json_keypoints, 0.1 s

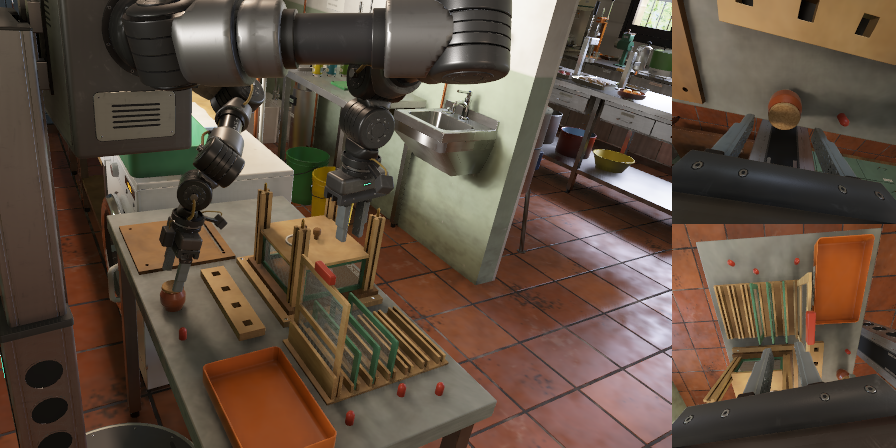R 389 -296 307, 0 0 -100, -100 -8 0, 30. L 165 16 85, -23 3 -97, -10 -99 0, 80. Base. Camera -183 -975 762, 56 70 -45, 81 -57 12
{"right": {"points": [389.2, -296.4, 427.1, 414.0, -293.9, 307.1, 364.2, -298.1, 307.1]}, "left": {"points": [192.9, 12.7, 201.9, 159.8, -33.8, 85.2, 169.7, 65.2, 85.4]}, "base": [0.0, 0.0, 0.000]}

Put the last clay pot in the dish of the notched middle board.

{"right": {"points": [388.7, -296.8, 427.3, 413.5, -294.3, 307.3, 363.7, -298.5, 307.3]}, "left": {"points": [193.0, 12.5, 198.1, 159.9, -34.0, 81.4, 169.9, 65.0, 81.6]}, "base": [-0.1, 0.0, 0.000]}
